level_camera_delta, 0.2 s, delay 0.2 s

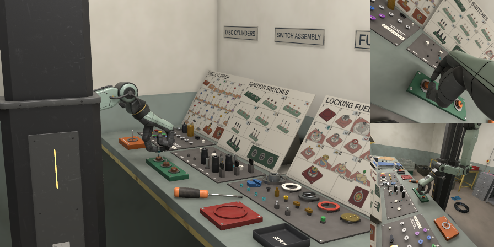R -96 480 1665, 0 100 0, 93 0 37, 0, tips 22 43 129, 25 67 131, 8 52 81, -14 50 72. Base. Camera 1347, 0 22 98, 100 1 0

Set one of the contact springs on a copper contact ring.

R499506500t500503499i500498499m500500500r500500500 B500500500
